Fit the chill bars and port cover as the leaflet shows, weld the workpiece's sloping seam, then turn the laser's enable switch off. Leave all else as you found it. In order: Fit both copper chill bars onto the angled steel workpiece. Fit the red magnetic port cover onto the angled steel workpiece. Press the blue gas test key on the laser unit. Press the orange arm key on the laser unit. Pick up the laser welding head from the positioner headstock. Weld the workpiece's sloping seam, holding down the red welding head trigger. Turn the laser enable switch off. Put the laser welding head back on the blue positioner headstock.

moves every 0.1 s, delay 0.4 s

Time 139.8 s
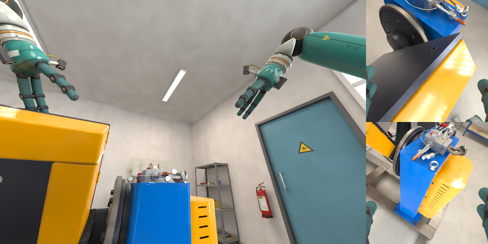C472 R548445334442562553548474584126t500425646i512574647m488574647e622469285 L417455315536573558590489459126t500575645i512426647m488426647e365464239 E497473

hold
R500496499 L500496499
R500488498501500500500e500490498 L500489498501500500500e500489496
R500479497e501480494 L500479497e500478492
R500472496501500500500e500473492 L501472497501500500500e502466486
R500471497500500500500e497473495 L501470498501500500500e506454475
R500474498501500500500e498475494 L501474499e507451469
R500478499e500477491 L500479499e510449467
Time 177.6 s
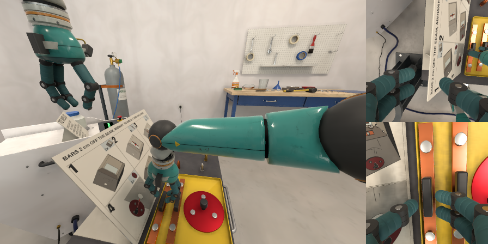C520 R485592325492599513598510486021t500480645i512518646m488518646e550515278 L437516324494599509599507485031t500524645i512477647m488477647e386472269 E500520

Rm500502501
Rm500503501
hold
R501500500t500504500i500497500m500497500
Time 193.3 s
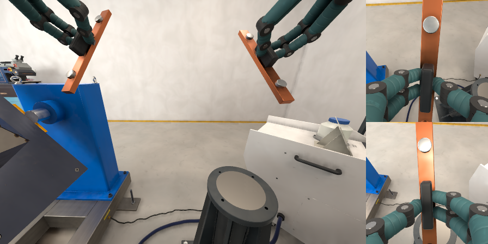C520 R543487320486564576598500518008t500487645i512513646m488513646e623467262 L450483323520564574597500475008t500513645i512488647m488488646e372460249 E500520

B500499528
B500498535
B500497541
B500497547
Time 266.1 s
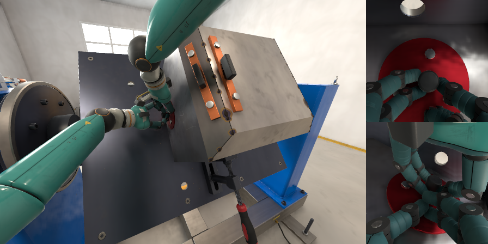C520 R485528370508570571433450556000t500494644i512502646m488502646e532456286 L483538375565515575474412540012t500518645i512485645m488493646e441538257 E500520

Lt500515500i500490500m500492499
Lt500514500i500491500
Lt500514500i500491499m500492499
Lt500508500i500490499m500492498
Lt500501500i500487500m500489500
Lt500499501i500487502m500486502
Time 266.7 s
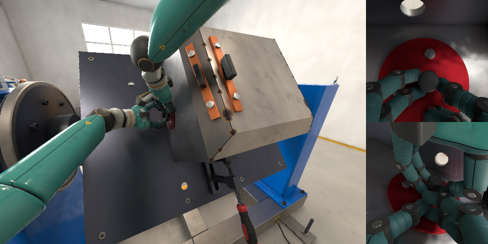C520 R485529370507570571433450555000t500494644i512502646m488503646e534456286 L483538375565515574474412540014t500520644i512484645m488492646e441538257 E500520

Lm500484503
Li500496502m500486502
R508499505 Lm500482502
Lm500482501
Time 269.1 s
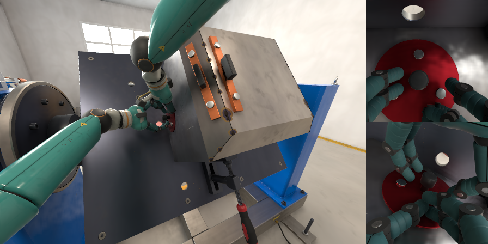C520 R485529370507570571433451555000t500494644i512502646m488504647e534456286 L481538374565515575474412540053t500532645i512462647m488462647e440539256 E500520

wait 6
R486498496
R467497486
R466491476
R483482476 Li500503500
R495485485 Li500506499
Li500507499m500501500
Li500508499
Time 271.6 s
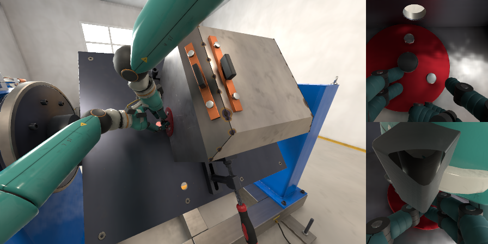C520 R479535367509570571433451556000t500494644i512502646m488503646e527461284 L481538374565515574474412540053t500532645i512462647m488461648e440539256 E500520

R510500504
R508500504
Li500501499m500503499
Li500502499
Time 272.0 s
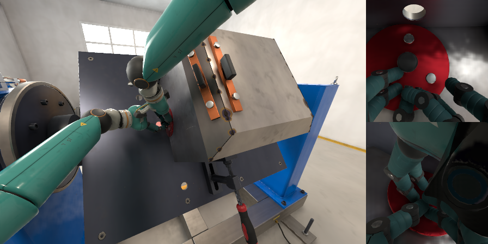C520 R483538371509569571433451556000t500494644i512502646m488503646e529465285 L481538374565515574474412540054t500532645i512462647m488460648e440539256 E500520

hold
Li500504499
R500500500500500500500 Li500505499
R500500500 L501500500i500506500
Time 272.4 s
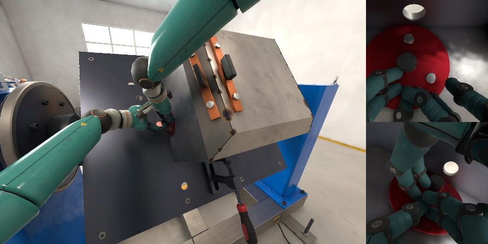C520 R484538371508570571433451555000t500494644i512502646m488504647e531464286 L481538374565515574474412540054t500532645i512461647m488461647e440539256 E500520

Li500506501
hold
Li500504501
Li500502501
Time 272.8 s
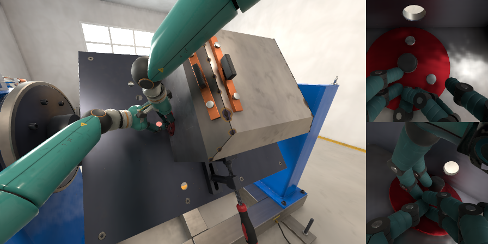C520 R484538371507570571433451555000t500494644i512502646m488504647e531464286 L481538374565515575474412540053t500532645i512462646m488462647e440539256 E500520

Li500501500
R501500501 L500500501i500499500
R504500503500501500500 Li500498499
R505500504 Li500497498
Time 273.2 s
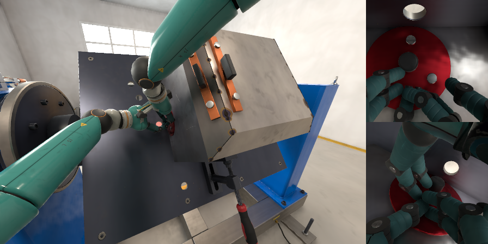C520 R484538371507570571433451555000t500494644i512502646m488503647e531464286 L481538374565515575474412540052t500532645i512464647m488462647e440539256 E500520

Li500498498
Li500499498
R505500503 Li500501500
Li500501501
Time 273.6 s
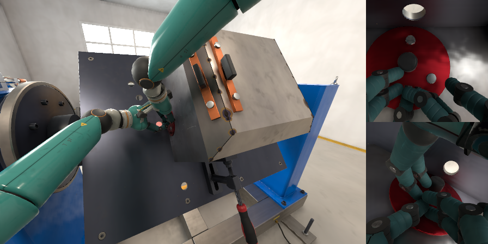C520 R485538371508570571433450555000t500494644i512502646m488503646e531464286 L481538374565515575474412540053t500532645i512462647m488462647e440539256 E500520

hold
Li500501501
Li500502501
L501501501t500497500i500500501m500505500
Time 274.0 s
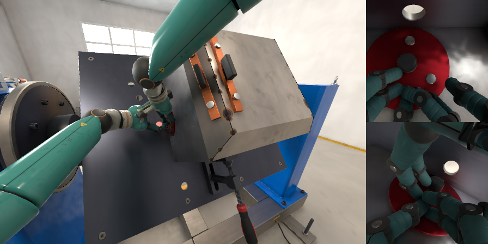C520 R485538371507570571433450555000t500494644i512502646m488503646e531464286 L481538374565515575474412540053t500532645i512461645m488462647e440539256 E500520

L501506502t500499500i500501500m500501500
L502512503500499499500t500493498i500506499m500506499
L503514503t500484496i500513498m500511498
L503514503500499499500t500475491i500521496m500520496
L502513503i500519496m500519496
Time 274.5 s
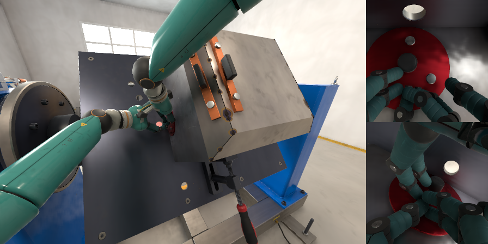C520 R485538371507570571433450555000t500494644i512502646m488503646e531464286 L481538374565515575474412540052t500531645i512462647m488462647e440539256 E500520

L502513503500499500500t500507503i500498501m500498501
L501509502500499500500t500522507i500494503m500491503
Lt500524507i500493503
Lt500517503i500497501
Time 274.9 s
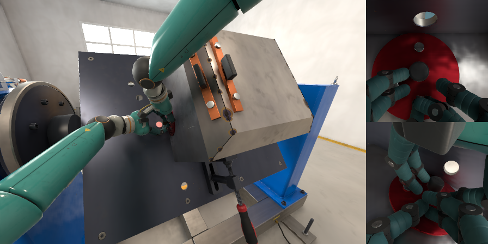C520 R485538371507570571433450555000t500494644i512502646m488504646e531464286 L482543375564514575472412540024t500515641i512473645m488474645e441539256 E500520

Lt500503500m500496501
Lt500494499i500506500m500503501
Lt500494499i500505500
Lt500494500i500505500m500504501
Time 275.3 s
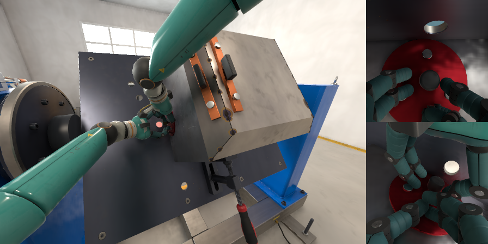C520 R485538371507570571433450555000t500494644i512502646m488503646e531464286 L482547376563513576471412539038t500529646i512472647m488475646e442539256 E500520

Lt500495500i500506500m500505500
Lt500495500m500505500
Lt500495500i500506500m500506500
Lt500495500i500506500m500505500
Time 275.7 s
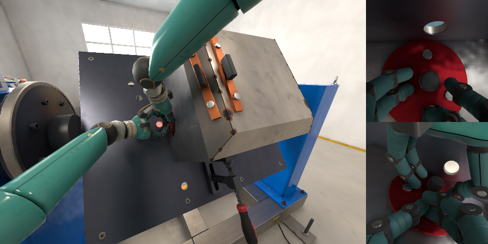C520 R485538371507570571433451555000t500494644i512502646m488503646e531464286 L482547376563513576472412539037t500530646i512475647m488476647e442539256 E500520

Lt500495500i500506500m500505500
Lt500495500i500506500m500506500
Lt500500499i500501500m500505500
Lt500501499m500506499
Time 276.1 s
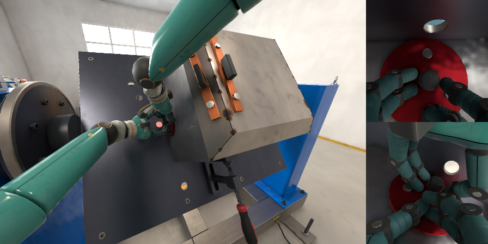C520 R485538371507570571433450555000t500494644i512502646m488504646e531464286 L482547376564513576471412539025t500524646i512481647m488482647e442539256 E500520

Lm500506500
Lt500493498i500507497m500504498
Lt500483495i500513495m500509496
Lt500480493i500515494m500512494
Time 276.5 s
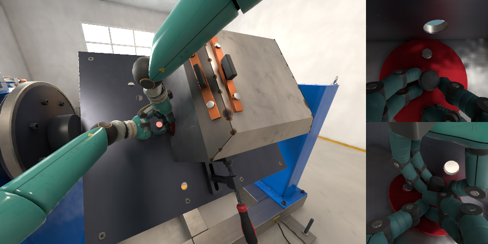C520 R485538371507570571433450555000t500494644i512502646m488504646e531464286 L482547376563513576471412539018t500522646i512484648m488488647e442539256 E500520

Li500515494
Li500516494m500512494
Lt500482492m500512494
Lt500480492i500518493m500513494
R503498501 Lt500477489i500520491m500516492
R496492493 Lt500476489i500521491m500517492
R490486485
R488486484 L499498500i500522490m500516492
R492487487500501500500 L499496500
R492485487 L498494500
